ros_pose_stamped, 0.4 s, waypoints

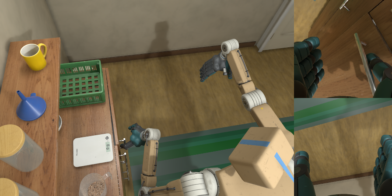R 730 -158 888, 1 -2 -100, 26 97 -1, 156, tips 0 -96 181, 43 93 184, 14 93 184, -14 93 184, -43 93 184. L 482 469 639, 32 48 -82, -69 71 15, 102, tips 0 66 181, 43 -61 184, 14 -61 184, -14 -61 184, -43 -61 184. Camera -83 509 2039, 52 -13 -84, -18 -98 4
right_pose: {position: {x: 0.7300, y: -0.1582, z: 0.8881}, orientation: {x: 0.130, y: 0.991, z: -0.007, w: 0.006}}
right_gripper: {position: 0.1564}
right_thumb: {thumb_x: 0.0000, thumb_y: -0.0959, thumb_z: 0.1806}
right_index: {index_x: 0.0427, index_y: 0.0929, index_z: 0.1836}
right_middle: {middle_x: 0.0142, middle_y: 0.0929, middle_z: 0.1836}
right_ring: {ring_x: -0.0142, ring_y: 0.0929, ring_z: 0.1836}
right_little: {little_x: -0.0427, little_y: 0.0929, little_z: 0.1836}
left_pose: {position: {x: 0.4817, y: 0.4693, z: 0.6390}, orientation: {x: -0.337, y: 0.892, z: 0.176, w: 0.246}}
left_gripper: {position: 0.1015}
left_thumb: {thumb_x: 0.0000, thumb_y: 0.0659, thumb_z: 0.1805}
left_index: {index_x: 0.0427, index_y: -0.0614, index_z: 0.1838}
left_middle: {middle_x: 0.0142, middle_y: -0.0614, middle_z: 0.1838}
left_ring: {ring_x: -0.0142, ring_y: -0.0614, ring_z: 0.1838}
left_little: {little_x: -0.0427, little_y: -0.0614, little_z: 0.1838}

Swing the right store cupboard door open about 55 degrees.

right_pose: {position: {x: 0.7301, y: -0.1586, z: 0.8879}, orientation: {x: 0.130, y: 0.991, z: -0.006, w: 0.006}}
right_thumb: {thumb_x: 0.0000, thumb_y: -0.0958, thumb_z: 0.1806}
right_index: {index_x: 0.0427, index_y: 0.0928, index_z: 0.1837}
right_middle: {middle_x: 0.0142, middle_y: 0.0928, middle_z: 0.1837}
right_ring: {ring_x: -0.0142, ring_y: 0.0928, ring_z: 0.1837}
right_little: {little_x: -0.0427, little_y: 0.0928, little_z: 0.1837}
left_pose: {position: {x: 0.4858, y: 0.4362, z: 0.6391}, orientation: {x: -0.335, y: 0.892, z: 0.176, w: 0.248}}
left_gripper: {position: 0.0996}
left_thumb: {thumb_x: 0.0000, thumb_y: 0.0636, thumb_z: 0.1804}
left_index: {index_x: 0.0427, index_y: -0.0617, index_z: 0.1838}
left_middle: {middle_x: 0.0142, middle_y: -0.0617, middle_z: 0.1838}
left_ring: {ring_x: -0.0142, ring_y: -0.0617, ring_z: 0.1838}
left_little: {little_x: -0.0427, little_y: -0.0617, little_z: 0.1838}
